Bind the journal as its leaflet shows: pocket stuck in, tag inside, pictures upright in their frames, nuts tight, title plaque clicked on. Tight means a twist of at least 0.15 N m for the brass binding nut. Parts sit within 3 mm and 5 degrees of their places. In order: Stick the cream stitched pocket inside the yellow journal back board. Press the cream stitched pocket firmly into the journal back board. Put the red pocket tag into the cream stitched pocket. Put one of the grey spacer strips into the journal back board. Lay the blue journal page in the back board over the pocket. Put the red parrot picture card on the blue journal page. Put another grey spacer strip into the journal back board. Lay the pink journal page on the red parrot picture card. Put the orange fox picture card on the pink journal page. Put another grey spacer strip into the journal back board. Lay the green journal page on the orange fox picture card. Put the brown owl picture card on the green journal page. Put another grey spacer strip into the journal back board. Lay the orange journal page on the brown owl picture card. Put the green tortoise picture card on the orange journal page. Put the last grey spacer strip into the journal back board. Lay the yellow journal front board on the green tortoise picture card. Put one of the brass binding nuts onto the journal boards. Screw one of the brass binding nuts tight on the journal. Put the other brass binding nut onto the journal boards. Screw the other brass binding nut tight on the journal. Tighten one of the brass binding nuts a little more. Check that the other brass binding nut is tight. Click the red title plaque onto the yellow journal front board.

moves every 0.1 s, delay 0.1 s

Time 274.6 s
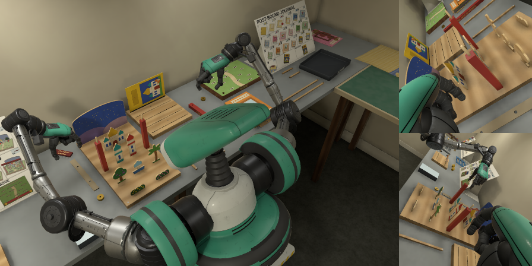C543 R507683509477597489413474457039t515509616i515584617m506543574r490540566l479539560e581702491 L380712453500600499426499432048t515496625i515410626m506457574r490459566l479461560e403697379

L499542497501500500500
L499540497
L499533497
L500520499
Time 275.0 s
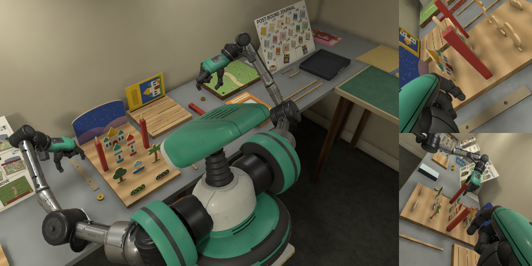C543 R507683509477597489413474457039t515509616i515584617m506543574r490540566l479539560e581702491 L379727452500600500426500432048t515496625i515410626m506457574r490459566l479461560e403706375

L500510499
L500503500
hold
hold
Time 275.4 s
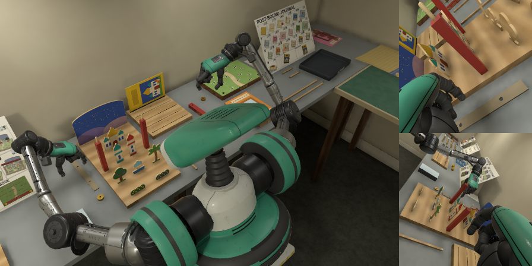C543 R507683509477597489413474457039t515509616i515584617m506543574r490540566l479539560e581702491 L379732452500600500426500432048t515496625i515410626m506457574r490459566l479461560e403709373

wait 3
L500499499
hold
hold
L501499500
hold
hold
L500505500
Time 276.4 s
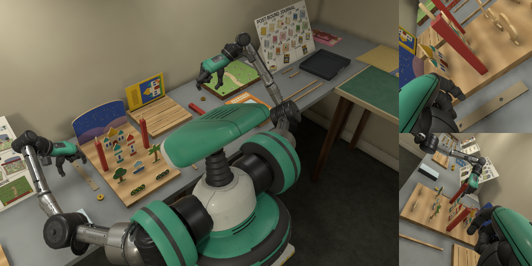C543 R507683509477597489413474457039t515509616i515584617m506543574r490540566l479539560e581702491 L380731452500600500426500432048t515496625i515410626m506457574r490459566l479461560e403709373

L500512500
L501520500
L501525500
L501523500500501500500
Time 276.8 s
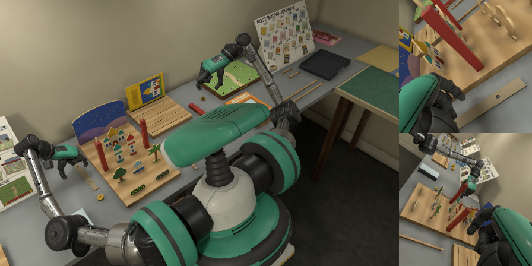C543 R507683509477597489413474457039t515509616i515584617m506543574r490540566l479539560e581702491 L380737452500600500426500432048t515496625i515410626m506457574r490459566l479461560e404711373

L501518500
L501510501
L500506500
L500502500
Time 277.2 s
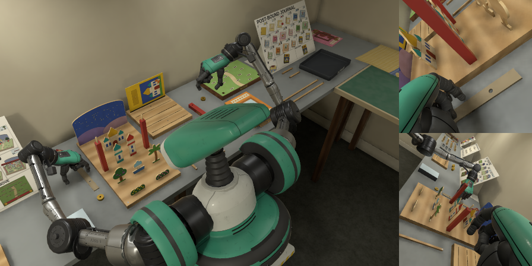C543 R507683509477597489413474457039t515509616i515584617m506543574r490540566l479539560e581702491 L380744452500600500426500433048t515496625i515410626m506457574r490459566l479461560e405714372

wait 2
L499501499t500492500i501507500m500500499r500500498l500499498
L497501497t500485500i501514500m500500497r500500497l500500497
L495501495t500480499i501518499l501500497
L493501493t500490500i501510500m500500497r500500497l501500497
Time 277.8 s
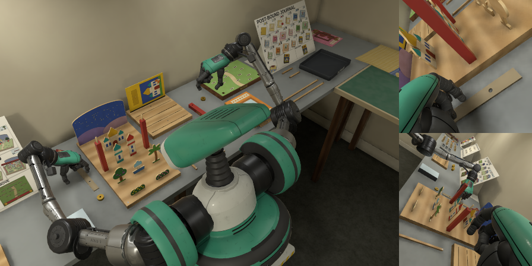C543 R507683509477597489413474457039t515509616i515584617m506543574r490540566l479539560e581702491 L379744452500600500426500433040t515491625i515415626m506457573r490459565l479461558e405714372

L490501491t500500499i500499500m500500497r500500497
L489501490t500507500i500493500m500500497r500500497l500500498
L489502490t500509500i500493500m500500497r500500497l500500498
L491501492t500513500i500490499m500500506r500500502l500500503
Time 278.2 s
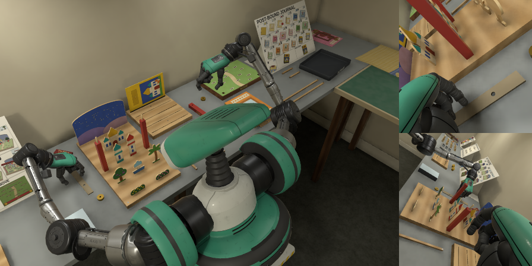C543 R507683509477597489413474457039t515509616i515584617m506543574r490540566l479539560e581702491 L376744449500600500426500433031t515484624i515419626m506456569r490460561l479461555e404713371

L494499495i500491500m500500506
L497497498i500493500m500500506r500500503
Li500498500r500500502l500500502
Li500502500r500500502l500500502
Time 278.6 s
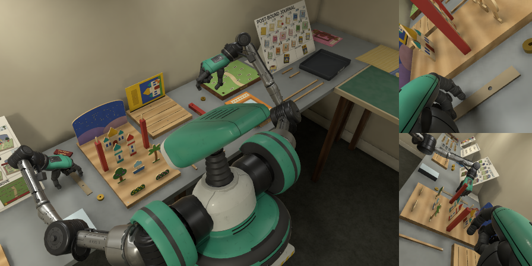C543 R507683509477597489413474457039t515509616i515584617m506543574r490540566l479539560e581702491 L374744447500600500426500433049t515496624i515407625m506457574r490460563l479461558e404712371

Lr500500502
Lt500498499i500503498
L501500500t500493493i500508489r500500501
L503500500t501488484i501512483
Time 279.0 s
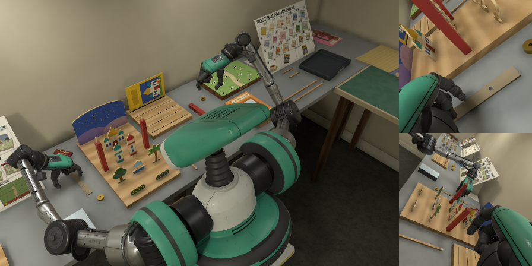C543 R507683509477597489413474457039t515509616i515584617m506543574r490540566l479539560e581702491 L374743447500600500426500433047t515496624i515411624m506457575r490460565l479461559e404712371

L505499501t501490484i501510485
L507499501500499500500t501491489i501510493
L508499501t500496497i500499500
L508500501t500491498i501507498m500500498r500500499l500500499
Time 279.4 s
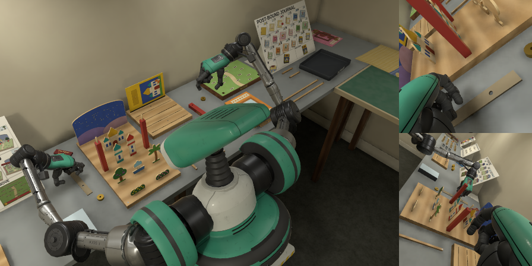C543 R507683509477597489413474457039t515509616i515584617m506543574r490540566l479539560e581702491 L376743447500600500426500433026t517482607i516426608m506457575r490460566l479461560e404713370

L508499501t500498499i500504499m500499500r499500500l501500500
L509500501500499500500t500498499l501500500
L508499502i500500501m500500501r500500501l500500501
L507499502t500495499i501507498m500500498r500500499l500500499
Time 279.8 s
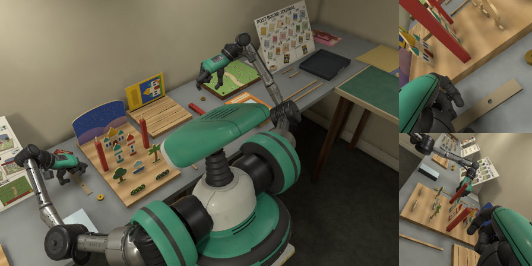C543 R507683509477597489413474457039t515509616i515584617m506543574r490540566l479539560e581702491 L379743448500600500427500432020t517478606i517430607m506456574r490460566l479461559e404715368

L505499501t500500501i500500501m500501500r501500500l500501500
L504500500t501500501i500499501l501500500
Lm500500501r500500501l500500501
hold
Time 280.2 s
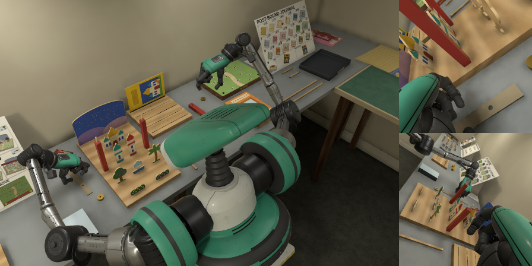C543 R507683509477597489413474457039t515509616i515584617m506543574r490540566l479539560e581702491 L381743448500600500427500432018t517476607i517430608m506457574r491460566l479461559e404716367

hold
L500504501500499500500
L500508501
L500512501
L499513501
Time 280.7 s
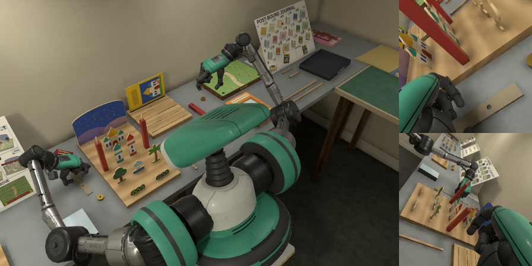C543 R507683509477597489413474457039t515509616i515584617m506543574r490540566l479539560e581702491 L381745448500600500427500431018t517476607i517430608m506456574r490460566l478461560e404717367

L500511500
L500507500
Li500499500
Lt499500500
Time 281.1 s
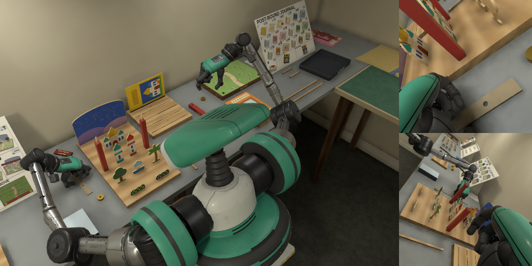C543 R507683509477597489413474457039t515509616i515584617m506543574r490540566l479539560e581702491 L381749449500600500427500431018t517477607i517430607m506456574r490460566l478461560e405718367

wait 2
L500503499t500495500i500504501
hold
Li500504501
Li500504500
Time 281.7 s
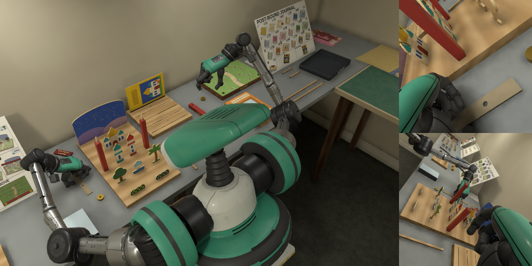C543 R507683509477597489413474457039t515509616i515584617m506543574r490540566l479539560e581702491 L381749449500600500427500431014t517473606i517433607m506456574r490460566l478461560e405718367

Li500504500
Lt500498500i500504501
Lt500497501i500504501
Li500499501
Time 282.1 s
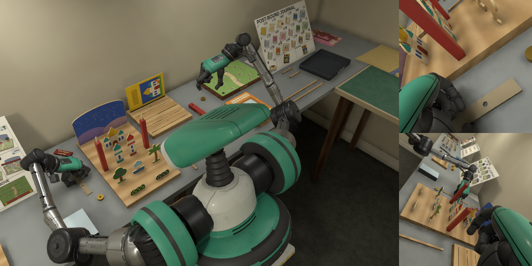C543 R507683509477597489413474457039t515509616i515584617m506543574r490540566l479539560e581702491 L381749449500600500427500431010t517471606i518437607m506456574r490460566l478461560e405718367

Lt500499499i500501499r500500499l500500499
Lt501498498i501503498m500500497r500500497l501500498
L500503500l501500497
Lt501497499i501504499m500500497r500500497
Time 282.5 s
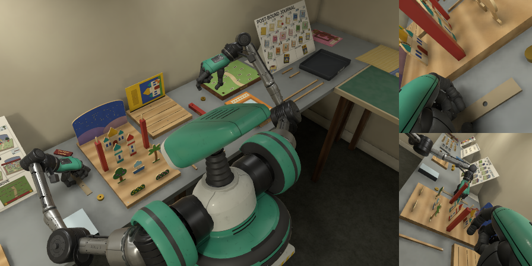C543 R507683509477597489413474457039t515509616i515584617m506543574r490540566l479539560e581702491 L381749449500600500427500431009t517470606i518437607m507456574r490460565l479461559e405718367

Lt500497499i500505499m500500497r500500497l500500497
hold
Lt500496498i500506498m500500497r500500497l500500498
L500502500t501495498i501507498m500500497l501499498
